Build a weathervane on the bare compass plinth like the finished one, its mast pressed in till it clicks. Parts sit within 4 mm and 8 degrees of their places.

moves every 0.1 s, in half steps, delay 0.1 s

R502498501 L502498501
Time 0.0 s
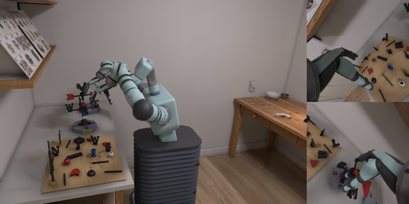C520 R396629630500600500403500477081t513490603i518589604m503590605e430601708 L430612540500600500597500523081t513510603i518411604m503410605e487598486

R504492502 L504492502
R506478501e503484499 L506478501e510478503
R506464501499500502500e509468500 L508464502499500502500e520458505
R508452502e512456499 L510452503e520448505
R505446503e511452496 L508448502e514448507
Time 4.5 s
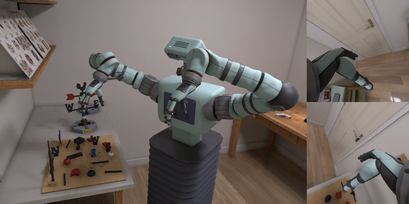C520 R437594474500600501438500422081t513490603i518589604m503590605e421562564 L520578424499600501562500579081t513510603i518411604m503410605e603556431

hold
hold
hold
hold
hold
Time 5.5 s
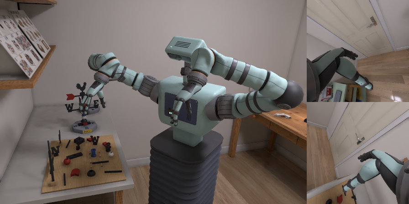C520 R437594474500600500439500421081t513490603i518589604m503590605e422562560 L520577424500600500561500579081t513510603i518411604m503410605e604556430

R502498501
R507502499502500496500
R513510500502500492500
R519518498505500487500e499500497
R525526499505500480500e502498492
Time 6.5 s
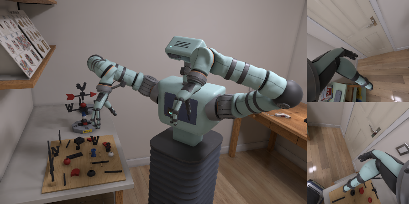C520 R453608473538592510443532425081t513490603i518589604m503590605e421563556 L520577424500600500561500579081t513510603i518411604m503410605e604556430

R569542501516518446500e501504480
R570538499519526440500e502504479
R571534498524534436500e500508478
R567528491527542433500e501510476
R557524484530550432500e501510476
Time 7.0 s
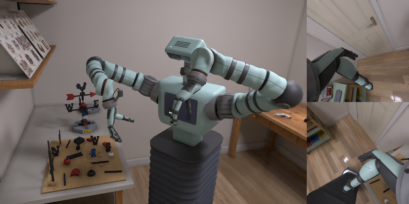C520 R473618472584553507457575450081t513490603i518589604m503590605e422565550 L520577424500600500561500579081t513510603i518411604m503410605e604556430

R547524474534560432500e502510474
R530524463541570433500e502510474
R509532455545580438500e502514474
R489544447548590441500e503514472
R466556438545598447500e505516469
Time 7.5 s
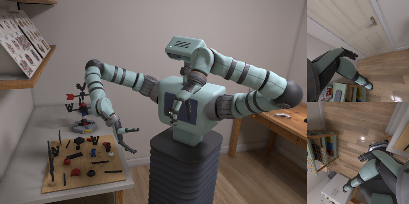C520 R480624460591506460492600498081t513490603i518589604m503590605e422567545 L520577424500600500561500579081t513510603i518411604m503410605e604556430

R451564428535600462500e509516460
R449562423518590482500e509522455
R454550427502578501500
R455542439496572512500e513528453
R453540456498570517500e515530452
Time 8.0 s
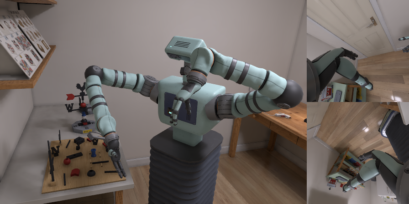C520 R465640439533501406521597508081t513490603i518589604m503590605e424572534 L520577424500600500561500579081t513510603i518411604m503410605e604556430

R453540474501568521500e517532453
R453538492503564526500e518532455
R456536507506560528500e520534456
R466528514505556530500e523540455
R480518512504552531500e530544450
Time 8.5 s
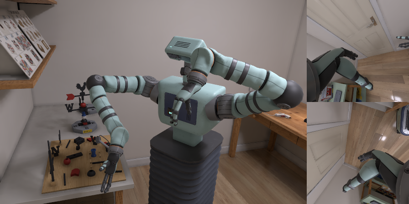C520 R450651435474504403503600504081t513490603i518589604m503590605e428581523 L520577424500600500561500579081t513510603i518411604m503410605e604557430

R487512512510546539500e543536441
R481512524529540548500e553518439
R465512547549534554500e557492446
R451504562561530553500e554474456
R443488568564528550500e546470467
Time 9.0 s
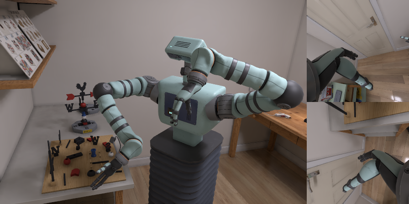C520 R440656445436510424464584541081t513490603i518589604m503590605e442584506 L520577424500600500561500579081t513510603i518411604m503410605e604556430

R446474567562526545500e543470472
R457466563558528541500e545474473
R468466560552528535500
R482468554545526530500
R494472548537524528500e535502480
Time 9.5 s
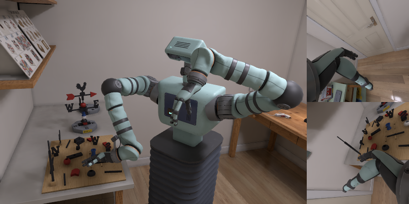C520 R429650461417518447457540581081t513490603i518589604m503590605e451579501 L520577424500600500561500579081t513510603i518411604m503410605e604557430

R501478543530522524500e526510484
R503482538526518520500e526512484
R506486532520514517500e522510487
R508488524517510515500e516512490
R507490517514508512500e513514491
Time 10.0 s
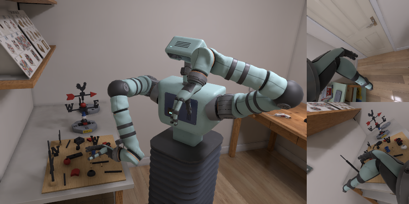C520 R430645472406511466467507594081t513490603i518589604m503590605e459580496 L520577424500600500561500579081t513510603i518411604m503410605e604557430

R504492513512506508500e510510494
R504494511506504505500
R501496507503502504500
hold
hold
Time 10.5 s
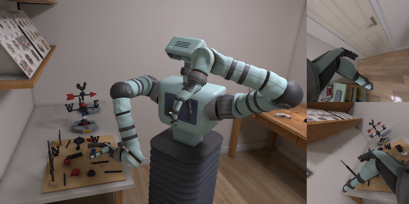C520 R430644474405508470470500595081t513490603i518589604m503590605e461581495 L520577424500600500561500579081t513510603i518411604m503410605e604556430

hold
hold
R501496503
R500494504
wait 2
R494482504502498496500t500501500i500499500m500499500
R484470505503496490500t500506501i500494501m500493500
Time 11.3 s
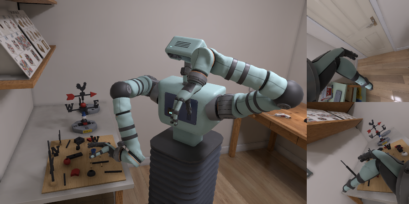C520 R430644474405509470470500595081t513490603i518589604m503590605e461579496 L520577424500600500561500579081t513510603i518411604m503410605e604556430

R459488511505494485500t500511501i500488501m500488500
R432516515508492479500t500515501i500486501m500488500
R421540518509492478500t500513500i500488500m500488500e398544560
R420550520507494481500t500512500i500489500m500488500e403560568
R421550523504496488500t500512500i500489500m500488500
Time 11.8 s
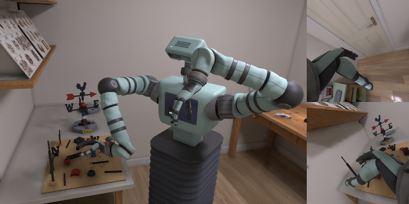C520 R415648477410527465464499593056t513505605i518573606m504575605e438584510 L520577424500600500561500579081t513510603i518411604m503410605e604556430

R422548530502500496500t500513500i500489500m500488500
R428548540497504505500t500503500i500499500m500499500
R437552544494506512500t501513498i500492499m500496499
R450558537495506515500t500501500i500496500m500496500
R461560525495506515500t500503500m500495500
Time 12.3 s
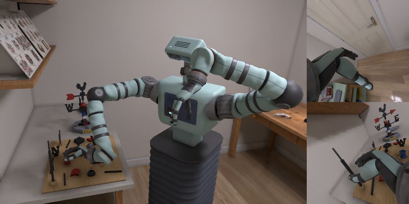C520 R397660485409525468466500594035t513517604i518563606m504565605e429596520 L520577424500600500561500579081t513510603i518411604m503410605e604556430

R471548512495504509500t499498500m500498500
R479532505t500511497i500492498m500497499
R490514502t500501500i500499500m500498500
R499502502t501506499i500496499m500497500
Rt500495502i500504501m500500501
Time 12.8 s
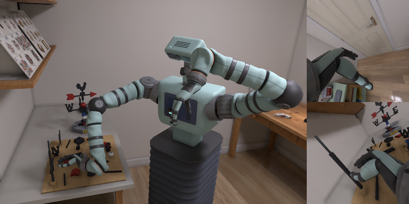C520 R389672488406518470469500595020t513524603i518555605m504559605e429609521 L520577424500600500561500579081t513510603i518411604m503410605e604556430

Rt500496501
Rm500501500
hold
hold
R502496501
hold
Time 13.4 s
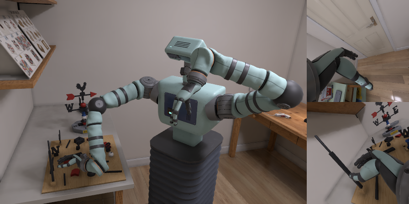C520 R389672488406518470469500595026t513520604i518558606m504559605e429609521 L520577424500600500561500579081t513510603i518411604m503410605e604556430

hold
hold
R489498499499502502500
R478500495499506502500
R476500495
R477500493499502502500
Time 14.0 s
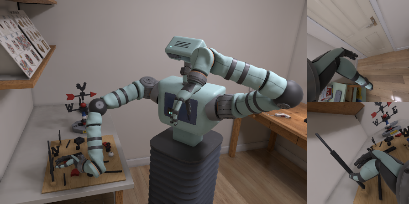C520 R385672487405517472472500596026t513520604i518558606m504559605e430611521 L520577424500600500561500579081t513510603i518411604m503410605e604556430

R477500493
R479500496500500500500
R489500499
hold
hold
